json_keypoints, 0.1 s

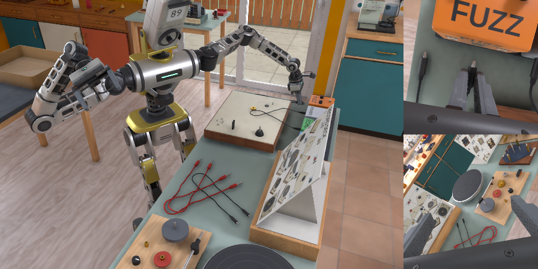R 299 -331 432, 90 5 -43, -15 -89 -43, 110. L 206 705 49, 25 18 -95, 58 -81 0, 11. Base. Camera 1273 -551 948, -70 42 -58, 52 85 -1
{"right": {"points": [191.1, -337.5, 483.6, 309.1, -273.1, 459.9, 289.6, -389.0, 404.3]}, "left": {"points": [176.4, 683.7, 163.6, 214.8, 692.9, 49.2, 196.9, 717.7, 49.3]}, "base": [0.0, 0.0, 0.000]}

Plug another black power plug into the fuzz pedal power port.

{"right": {"points": [191.3, -337.8, 483.6, 309.3, -273.4, 459.9, 289.8, -389.3, 404.4]}, "left": {"points": [187.9, 690.7, 163.6, 223.2, 704.0, 49.2, 211.6, 720.3, 49.3]}}
